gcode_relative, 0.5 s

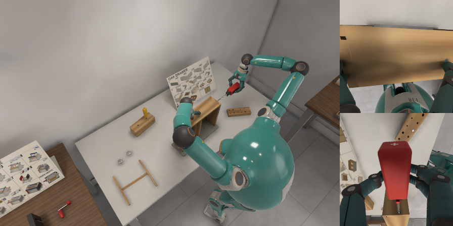R 338 -421 271, 4 22 -97, -98 20 0, 35, tips 0 -26 145, 12 26 146, -12 26 146. L 428 9 265, -3 -17 -99, -20 -96 17, 126, tips 0 92 134, 12 -91 136, -12 -92 136. Base. Camera 42 684 1403, 37 -47 -80, -79 -61 -2

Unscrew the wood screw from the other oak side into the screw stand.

T1 G91 G1 X-2.3 Y-10.5 Z-0.3 A0.0 B0.0 C0.0 S20.3
